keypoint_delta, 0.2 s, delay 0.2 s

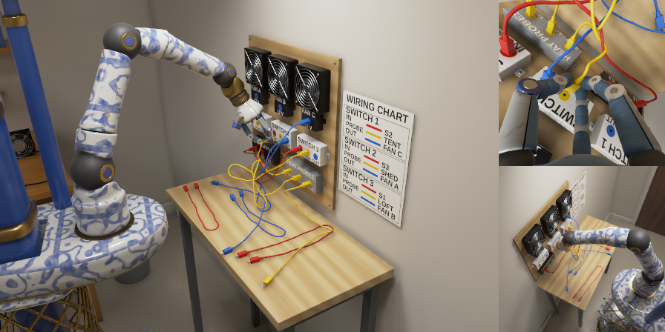R 30 563 1341, 48 88 -1, -49 28 83, 4, tips 0 -20 145, 5 2 147, -4 2 147. Base. Camera 771, -2 44 90, 100 4 0

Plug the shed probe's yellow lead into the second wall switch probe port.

R510499507520489467482510532t500530481i462478458m539478457 B500500500
